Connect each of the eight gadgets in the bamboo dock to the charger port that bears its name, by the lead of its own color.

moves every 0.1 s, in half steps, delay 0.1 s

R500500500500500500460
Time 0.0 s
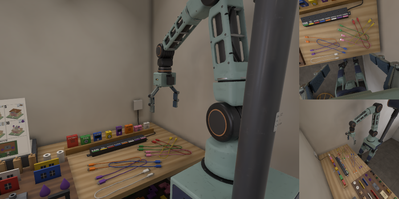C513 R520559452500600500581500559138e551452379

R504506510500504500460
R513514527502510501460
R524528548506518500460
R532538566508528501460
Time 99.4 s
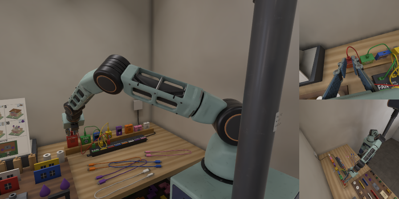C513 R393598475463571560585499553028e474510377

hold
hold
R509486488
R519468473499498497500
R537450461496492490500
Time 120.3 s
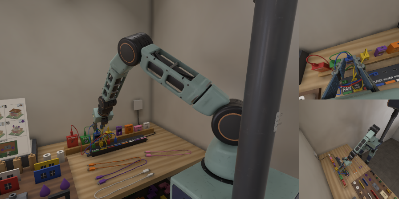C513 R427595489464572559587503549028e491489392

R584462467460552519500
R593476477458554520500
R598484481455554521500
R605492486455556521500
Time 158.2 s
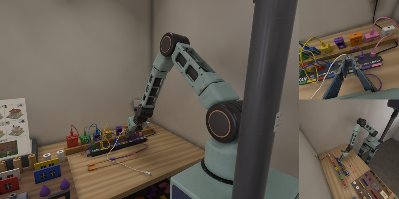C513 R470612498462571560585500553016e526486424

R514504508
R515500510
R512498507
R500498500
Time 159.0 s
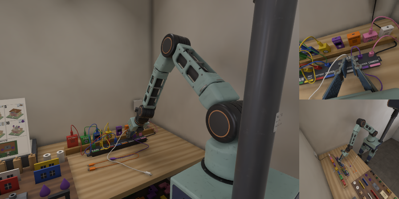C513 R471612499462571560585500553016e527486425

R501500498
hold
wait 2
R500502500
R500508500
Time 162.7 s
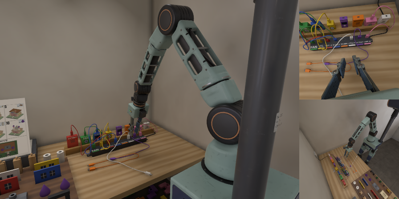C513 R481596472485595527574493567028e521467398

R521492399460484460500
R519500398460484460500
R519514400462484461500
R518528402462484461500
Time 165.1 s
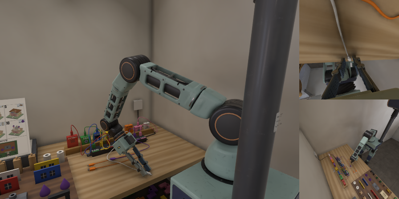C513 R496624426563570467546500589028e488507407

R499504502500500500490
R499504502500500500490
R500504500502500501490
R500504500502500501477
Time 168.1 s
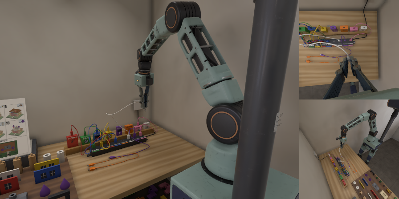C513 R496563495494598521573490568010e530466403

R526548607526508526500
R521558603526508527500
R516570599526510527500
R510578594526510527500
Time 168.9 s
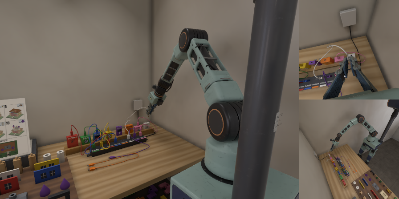C513 R502588534467578554583496556010e546483428

R485536526509502510500
R488522514
R491512507501500503500
R494508500
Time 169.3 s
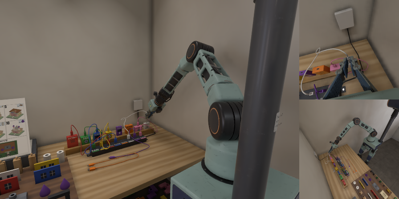C513 R500597542463571560585499553010e554494437

hold
hold
R498502499
hold
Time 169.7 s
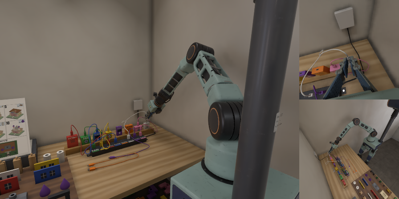C513 R499598542463571560585499553010e555494437

hold
hold
hold
hold
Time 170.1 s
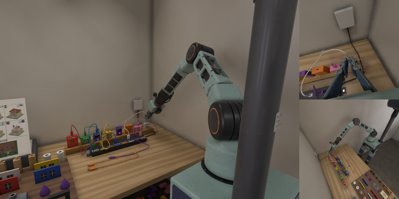C513 R499598542463571560585499553010e555494437

hold
hold
hold
hold
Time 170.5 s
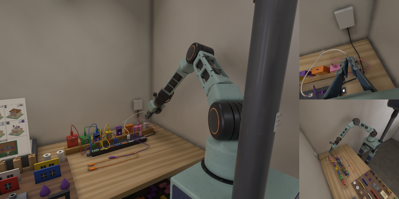C513 R499598542463571560585499553010e555494437

hold
hold
R500508500
R500514500
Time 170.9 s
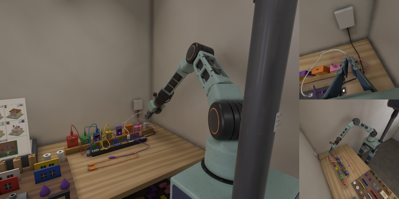C513 R499599542463571560585499553010e555495437

R500516500
R503516499
R503516499
R501520498
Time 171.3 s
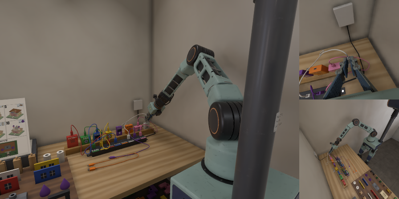C513 R499602542463570560585499553010e556497439

R503530497
R505540493
R504538495
hold
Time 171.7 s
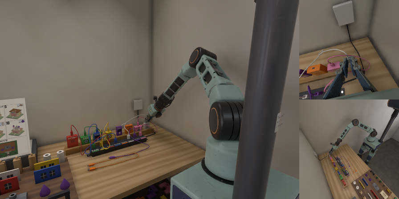C513 R499604541462569562585499553010e560500440

hold
R501516498
R497502501493500497518
R497500503
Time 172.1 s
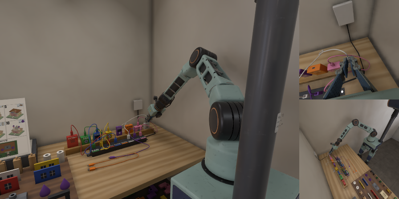C513 R499604541462570560585499553011e557498440

hold
R502496501
hold
hold
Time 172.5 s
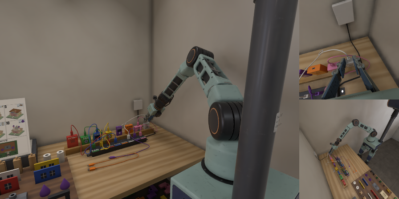C513 R499603542463571560585500553028e556498439

hold
hold
R507486488
R512472475499502502500
R517456457490512504500
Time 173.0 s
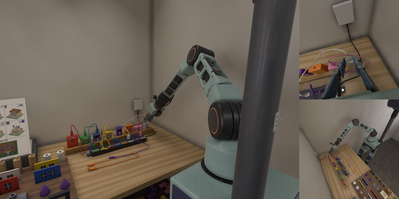C513 R500602540463571560585500553028e556496439

R512450442477526508500
R491452425466538510500
R475460417460546514500
R459466415457550515500
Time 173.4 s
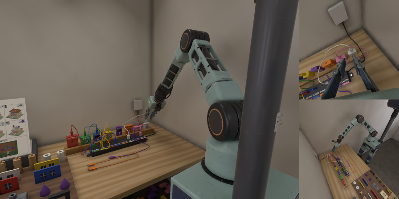C513 R499591524471581551595517528028e539478423

R455478413455550514500
R449488413455550514500
R447496412455550514500
R447502412455550514500
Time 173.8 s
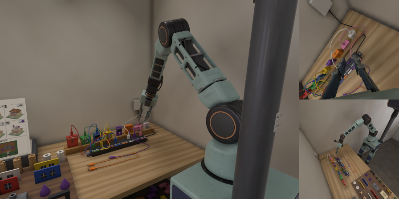C513 R491588508476590536595529490028e523475412

R446506414455550514500
R446510414455550516500
R449514417455550516500
R452522416455550516500
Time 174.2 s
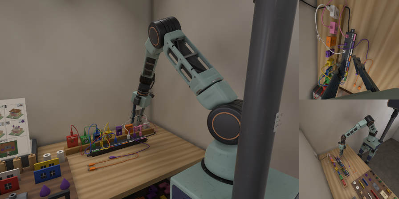C513 R479589489474596515579529447028e514476406

R453526419457548515500
R453532419457548515500
R453538423457546515500
R462542438464540514500
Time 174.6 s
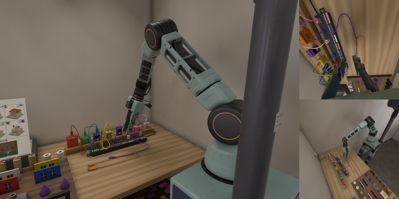C513 R469595471465594495550514415028e511478405

R474542457471532512500
R484534474482520508500
R491526490490510504500
R495516496495504502500
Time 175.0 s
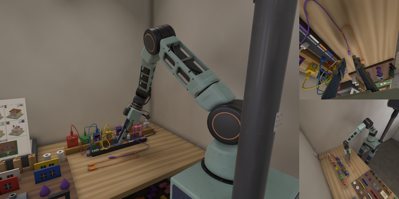C513 R464604463456589486530500405028e510482410

R498508499
R500502500500500500500
hold
hold
R476510495499502508490
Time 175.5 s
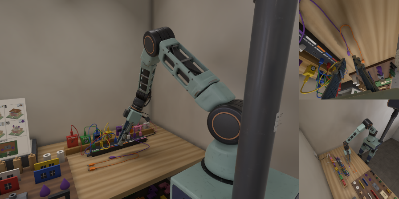C513 R464605463456589486530499405028e510483410

R451522489495506517500
R437536486493508523500
R432542486493508527500e498540538
R441548487493508529500e498548542
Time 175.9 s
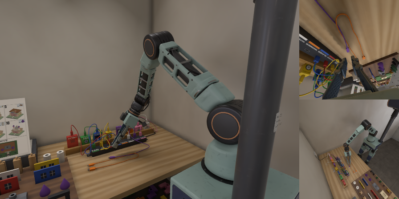C513 R453611460444582484526499403018e509489416

R452552491494508526500
R470548494498506516500
R484540496
R492526499501500503500
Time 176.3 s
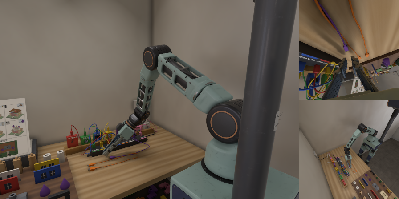C513 R444620459432572484522499402018e509497422

R497516501
R512508503
R523502503
R526498504
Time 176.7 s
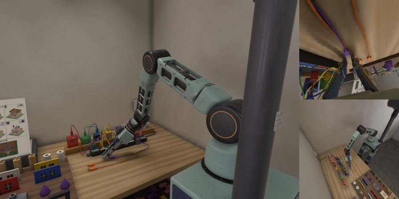C513 R444624459432571484522500402018e509500424

R526500504
R526502504
R528502505
R528504505
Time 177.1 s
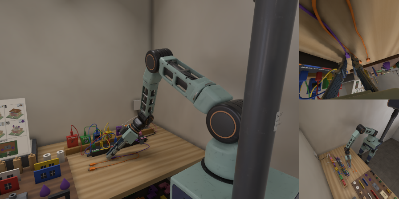C513 R450624459431571485522500402018e511499426

R526506506
R517506505
hold
hold
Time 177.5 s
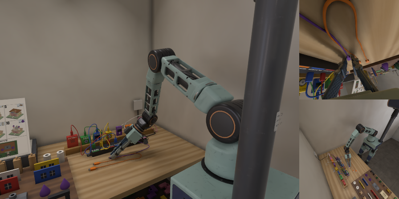C513 R454624460431571484522500402018e514499427

R502506501501500498482
hold
hold
R501504503
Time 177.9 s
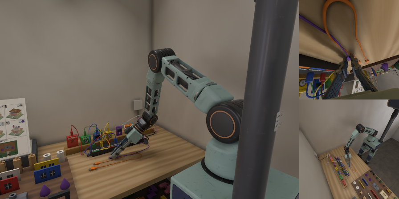C513 R455624460431571484522499402013e514499427

hold
hold
hold
R503482503505496498500
R505458504513490494500
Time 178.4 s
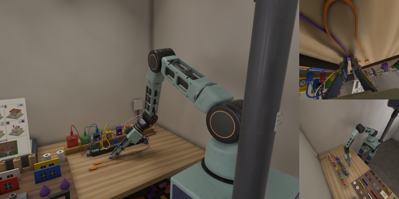C513 R455624460431571484522499402012e514499427

R508428501523480490500
R516408502532470485500
R527392507540462481500e505412418
R536382512545458479500e512412410
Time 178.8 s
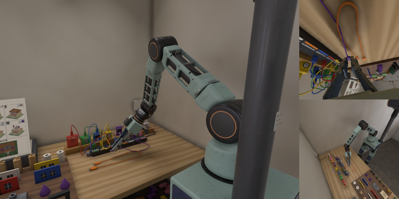C513 R458607461440579488539516409012e515481413

R541380516547456480500e523418410
R544380524549456479500
R542384536549454479500
R536386549552454478500
